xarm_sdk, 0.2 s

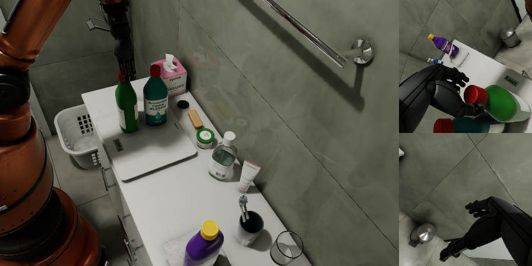R 553 94 329, 0 0 -100, 100 0 0, 81, tips 13 -10 103, 18 89 104, 3 90 105, -11 90 102. L -85 477 289, 0 0 -100, -100 0 0, 50, tips 13 -8 105, 17 -71 106, 4 -70 106, -10 -70 102. Camera 725 357 974, -57 30 -77, 35 93 10
right.set_servo_cartesian([553.1, 94.5, 328.8, -180.0, 0.0, 90.0])
right.set_gripper_position(850)
right.move_thumb(12.5, -10.3, 103.3)
right.move_index(17.8, 89.0, 104.3)
right.move_middle(3.3, 89.6, 105.3)
right.move_ring(-10.6, 89.9, 102.2)
left.set_servo_cartesian([-84.7, 476.8, 289.4, 179.9, 0.1, -89.9])
left.set_gripper_position(523)
left.move_thumb(12.7, -8.1, 104.5)
left.move_index(17.3, -71.0, 105.6)
left.move_middle(3.6, -69.5, 105.6)
left.move_ring(-10.5, -70.4, 102.3)

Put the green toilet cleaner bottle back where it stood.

right.set_servo_cartesian([553.2, 94.2, 328.8, -180.0, 0.0, 90.0])
left.set_servo_cartesian([-84.4, 476.1, 275.0, 179.9, 0.1, -89.9])
left.set_gripper_position(441)
left.move_thumb(12.6, -11.4, 104.5)
left.move_index(17.3, -67.0, 105.6)
left.move_middle(3.6, -64.5, 105.7)
left.move_ring(-10.5, -66.2, 102.3)
